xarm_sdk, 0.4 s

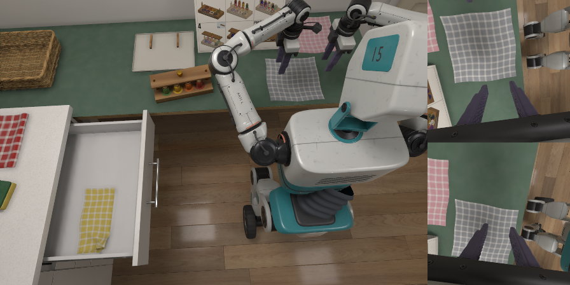R 447 -97 161, 0 1 -100, -100 2 0, 50. L 449 97 161, -1 0 -100, -100 1 1, 51. Base. Camera -251 409 1002, 40 -1 -92, -7 -100 -2
right.set_servo_cartesian([446.7, -97.3, 161.4, 179.9, 0.5, -90.9])
right.set_gripper_position(334)
left.set_servo_cartesian([449.0, 96.9, 161.3, 179.7, -0.2, -90.3])
left.set_gripper_position(340)
base.move(0.0, 0.0, 0.0)

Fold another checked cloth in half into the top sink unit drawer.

right.set_servo_cartesian([447.2, -96.4, 161.4, 179.9, 0.4, -90.9])
left.set_servo_cartesian([448.6, 97.6, 161.0, 179.7, -0.3, -90.3])
base.move(-1.0, 0.0, -1.0)
